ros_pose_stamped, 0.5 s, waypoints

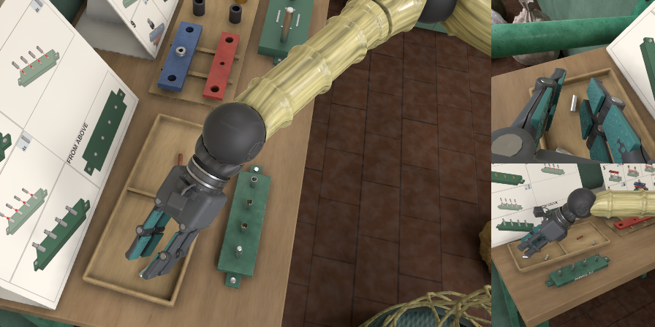R 743 259 65, 14 73 -67, 96 -27 -9, 30. Camera 556 418 755, 19 -47 -86, -86 -50 9
pose: {position: {x: 0.7429, y: 0.2588, z: 0.0655}, orientation: {x: -0.741, y: -0.536, z: -0.296, w: 0.275}}
gripper: {position: 0.0298}

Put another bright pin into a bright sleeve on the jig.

pose: {position: {x: 0.7458, y: 0.2645, z: 0.0555}, orientation: {x: -0.714, y: -0.545, z: -0.347, w: 0.270}}
